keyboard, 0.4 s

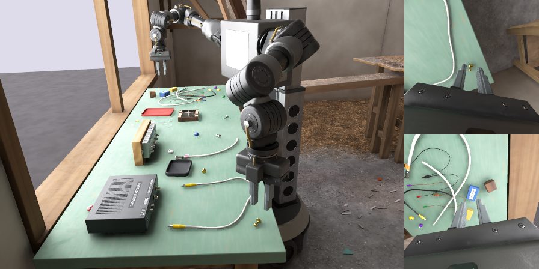R -245 352 1755, 0 100 0, -100 0 0, 24. L 118 436 606, 0 100 0, 78 0 -63, 24. Base. Camera 1294, -2 39 92, 100 5 0

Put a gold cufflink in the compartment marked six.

L> a5 f36 s7 q1
